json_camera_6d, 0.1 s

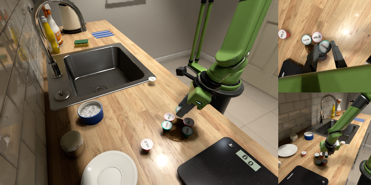R 143 65 547, -35 63 70, 35 -60 72, 36. Camera 457, -2 -77 -64
{"arm": {"position": [0.143, 0.065, 0.547], "rotation": [-0.870, -0.494, 0.006, 0.348, -0.604, 0.717], "gripper": 0.036}}

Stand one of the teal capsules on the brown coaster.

{"arm": {"position": [0.143, 0.078, 0.558], "rotation": [-0.870, -0.493, 0.006, 0.348, -0.604, 0.717], "gripper": 0.031}}
